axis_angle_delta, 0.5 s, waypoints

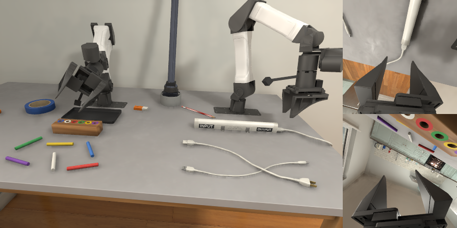R 349 -296 124, 98 3 -19, -14 78 -61, 75. L 231 436 81, 14 7 -99, -99 2 -14, 60. Camera 960 76 388, -90 -7 -42, -8 100 2

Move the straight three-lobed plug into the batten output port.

right position: 0.0 0.0 0.0
left position: 0.0 0.1 2.7; rotation: 0.69 -0.72 0.04 11.1
